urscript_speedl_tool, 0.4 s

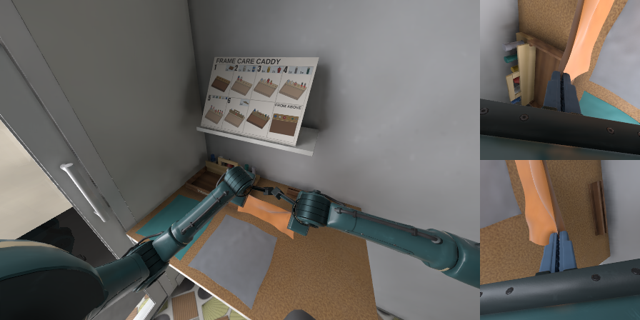R 189 450 353, 14 81 57, 41 -57 71, 2. L 22 446 448, 12 80 58, -41 57 -71, 2. Base. Head 18 33. Camera 628, 0 55 84, 100 0 0

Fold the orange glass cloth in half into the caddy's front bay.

speedl(in_tool([0.000, 0.000, 0.000, 0.00, 0.00, 0.00]), a=5) # right
rq_move(255) # right
speedl(in_tool([0.000, 0.000, 0.000, 0.00, 0.00, 0.00]), a=5) # left
rq_move(253) # left
set_base([0.038, 0.029, 0.065])
set_head([0.00, 0.00])
